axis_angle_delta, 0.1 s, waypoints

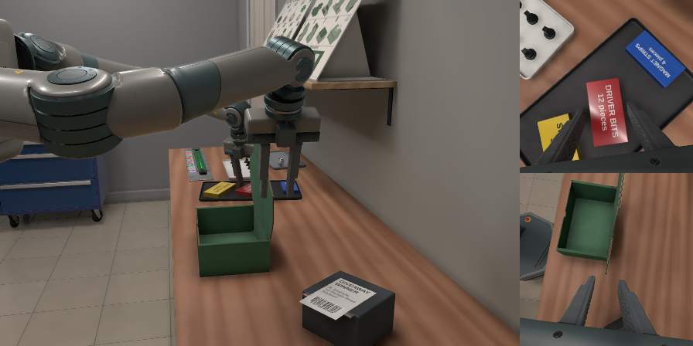R 712 27 1016, -11 31 -94, 95 32 0, 40. L 542 649 828, 10 26 -96, 93 -37 0, 72. Base. Camera 832 -852 1298, -16 95 -27, 99 17 -1

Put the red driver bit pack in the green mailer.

right position: 0.0 0.0 0.1; rotation: -0.04 -0.25 -0.97 0.5
left position: 0.1 0.1 -0.7; rotation: 0.68 0.02 0.73 0.4
base: 0.0 0.0 0.0
